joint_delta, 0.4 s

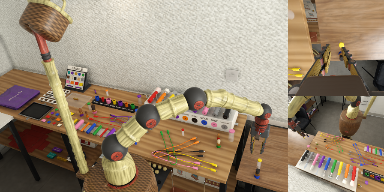R joints 48 52 18 51 0 58 -50, 550 -587 90, 0 0 -100, 2 -100 0, 34. Torso joints 246. Base. Camera -702 -670 1319, 70 44 -57, 46 -88 -11

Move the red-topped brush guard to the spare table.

R429357559641500449570500 B500500500
